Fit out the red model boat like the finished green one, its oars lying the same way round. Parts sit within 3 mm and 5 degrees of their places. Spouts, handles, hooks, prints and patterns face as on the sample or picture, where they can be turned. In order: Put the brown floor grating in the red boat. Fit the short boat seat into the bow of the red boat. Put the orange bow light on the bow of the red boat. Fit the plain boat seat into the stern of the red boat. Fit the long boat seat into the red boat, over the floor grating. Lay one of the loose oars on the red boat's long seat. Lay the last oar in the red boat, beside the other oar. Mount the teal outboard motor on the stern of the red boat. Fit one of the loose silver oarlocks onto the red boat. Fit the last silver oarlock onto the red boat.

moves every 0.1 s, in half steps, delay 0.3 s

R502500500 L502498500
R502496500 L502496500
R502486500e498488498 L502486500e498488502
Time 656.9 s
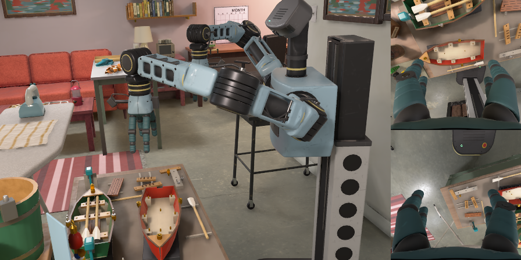C519 R499587607500600500494500400112t519434631i519566631m481566631r481434631e549540665 L458594506500600500506500600112t519566631i519434631m481434631r481566631e518551460

R502472500e498472500 L502472500e498474502
R502458500e498456500 L502458500e498458500
R504446500e498448498 L504446500e498448502
R502434500e500444496 L504434500e498444504
R502436500e500446496 L502436500e498446504
R502442500e498448498 L502442500e498448504
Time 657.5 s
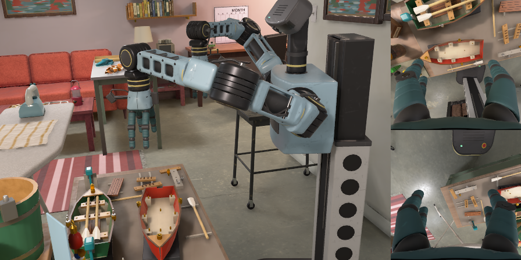C519 R499583607500600500494500400112t519434631i519566631m481566631r481434631e549536665 L458590506500600500506500600112t519566631i519434631m481434631r481566631e518547460

R502448500e498450498 L502448500e498448502
R502450500e498450500 L502450500e498450502
R502450500e498450500 L502450500e498450502
R502448500e498450500 L502448500e498450502
R502448500e498448500 L502448500e498450502
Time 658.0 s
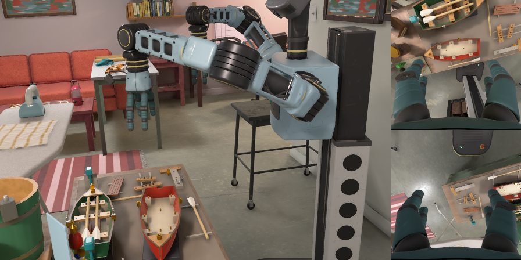C519 R499570607500600500494500400112t519434631i519566631m481566631r481434631e549524665 L458577506500600500506500600112t519566631i519434631m481434631r481566631e518535461

R502448500e498448500 L502448500e498450502
R504448500e498448500 L502448500e498450502
R504450500e498448500 L502448500e498450502
R502448500e498448500 L504446500e498448502
R502448500e498448498 L504448500e498448502
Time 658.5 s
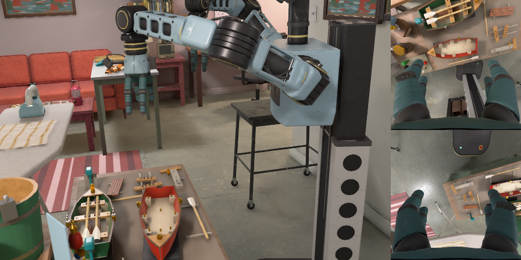C519 R499559607500600500494500400112t519434631i519566631m481566631r481434631e549513665 L458566506500600500506500600112t519566631i519434631m481434631r481566631e518524461

R502454500e498450500 L502454500e498450500
R502466500e498456502 L502466500e498458500
hold
R502492500
hold
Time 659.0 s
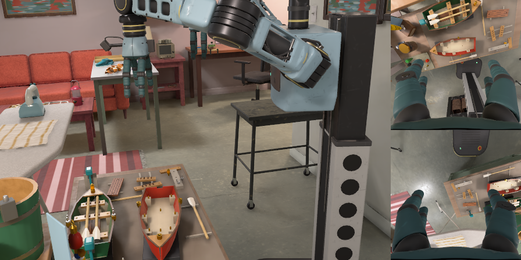C519 R499547607500600500494500400112t519434631i519566631m481566631r481434631e549500665 L458554506500600500506500600112t519566631i519434631m481434631r481566631e518511460

hold
hold
hold
B500500504
B500499512
L502498500 B500498522
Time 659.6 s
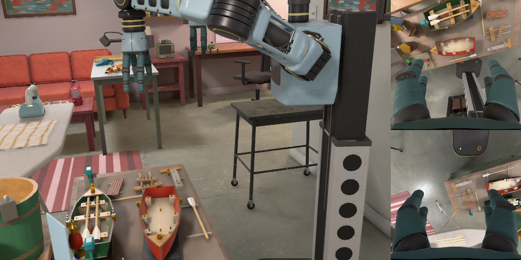C519 R499546607500600500494500400112t519434631i519566631m481566631r481434631e549499665 L458553506500600500506500600112t519566631i519434631m481434631r481566631e518510460

B500497531
B500496539
B500495548
B500494555
B500494562
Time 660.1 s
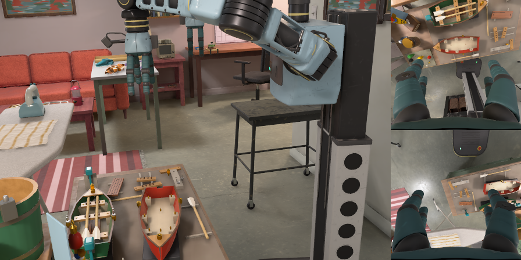C519 R495546602500600500502500400112t519434631i519566631m481566631r481434631e543499663 L462553498500600500498500600112t519566631i519434631m481434631r481566631e524510457

B500494568
B500493573
B501492577
B501492580
B500492581
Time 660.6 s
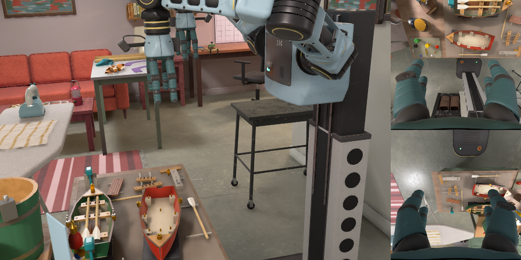C519 R487546580500600500527500404112t519434631i519566631m481566631r481434631e516499651 L480553472500600500473500596112t519566631i519434631m481434631r481566631e552510447

B500492582
B501492582
B501492581
B500493578
B500493574
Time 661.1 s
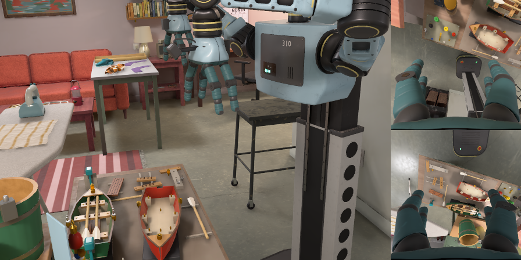C519 R484546553500600500554500416112t519434631i519566631m481566631r481434631e490499629 L510553447500600500445500584112t519566631i519434631m481434631r481566631e586510446

B500493569
B500494564
B500495558
B500495550
B500496542
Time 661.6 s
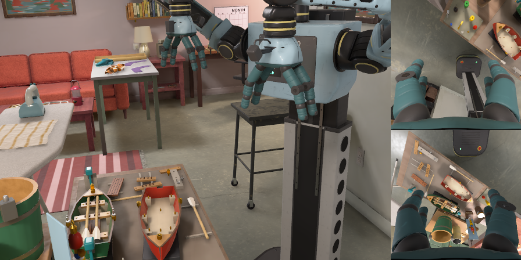C519 R488546529500600500575500434112t519434631i519566631m481566631r481434631e474499604 L542553434500600500425500566112t519566631i519434631m481434631r481566631e616510453

B500497534
B500497525
B500498515
B500499506
hold
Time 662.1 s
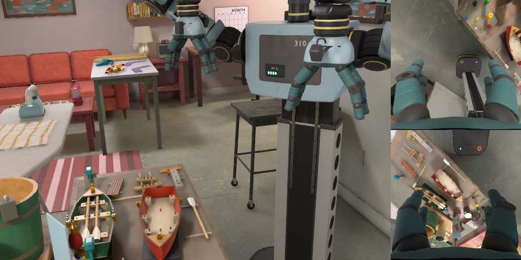C519 R493546517500600500584500445112t519434631i519566631m481566631r481434631e469499590 L560553431500600500416500555112t519566631i519434631m481434631r481566631e629510460

hold
R476500526500496500500t500512500i500488500m500488500r500512500
R452500549500494500500
R427500575500490500500t500511500i500489500m500489500r500511500e468568565
R412500589500488500500t500510499i500490499m500490499r500510499
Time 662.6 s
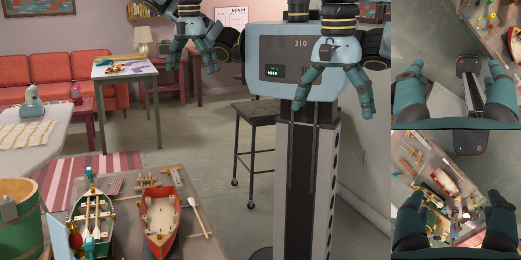C519 R493546516500600500585500447112t519434631i519566631m481566631r481434631e468499588 L562553431500600500415500553112t519566631i519434631m481434631r481566631e631510461

R405500596500488500500t500511500i500490500m500490500r500510500
R403500596502488502500t500511500i500489500m500489500r500511500
R404500594502488502500t500512500i500489500m500489500r500511500
R406498591502488502500t500511500i500489500m500489500r500511500e504568560
R427500573502490502500t500511500i500489500m500489500r500511500e511540549
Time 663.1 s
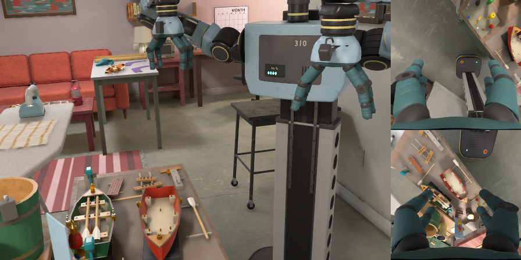C519 R474546534501600499589498454076t519455631i519547631m481547631r481453631e461517605 L562553431500600500415500553112t519566631i519434631m481434631r481566631e631510461

R458500544t500512500i500489500m500489500r500511500
R484500520t500505500i500489500m500489500r500511500
Rt500505500i500495500m500495500r500505500
Ri500495500m500495500r500505500
Rt500507498i500493498m500493498r500507498
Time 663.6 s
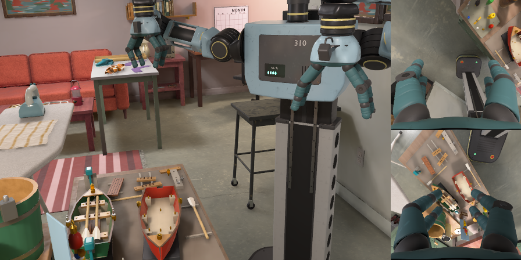C519 R460546546501600499592499460047t519470631i519533632m481533632r481467632e462526614 L562553431500600500415500553112t519566631i519434631m481434631r481566631e631510461

Rt500501500i500498500m500498500r500502500
Ri500499500m500499500r500501500
hold
hold
R504498500
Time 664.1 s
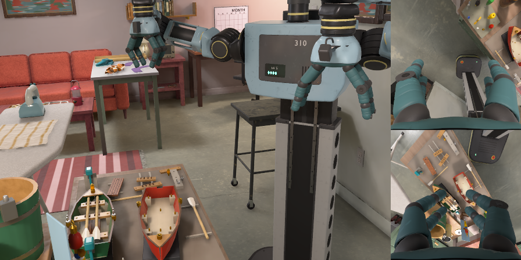C519 R459546547500600500592500460034t519475631i519526631m481526631r481474631e462526614 L562553431500600500415500553112t519566631i519434631m481434631r481566631e631510461

R506498501
hold
R504498502
hold
hold
R502530502500498500500
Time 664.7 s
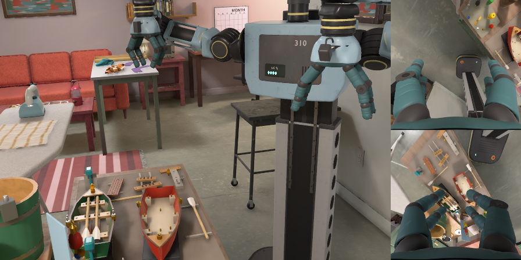C519 R460546546500600500592500460037t519473631i519527631m481527631r481473631e462526614 L562553431500600500415500553112t519566631i519434631m481434631r481566631e631510461

R502566502500494500500
R502600502500490500500
R502616502500488500500
R502624502500488500500e508568521 Le496500500
R500626504500488500500e513552527
R495628511500488502500e521542534
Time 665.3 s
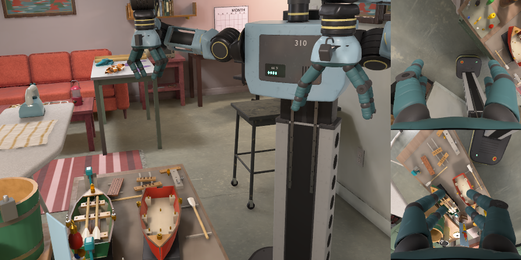C519 R460560546501600500593499464037t519473631i519527631m481527631r481473631e461536616 L562553431500600500415500553112t519566631i519434631m481434631r481566631e631510461

R490626517500488502500e523532532
R482624524500488502500e525528534
R473618533500488500500e528522536
R462612542500486500500
R452608549498486500500
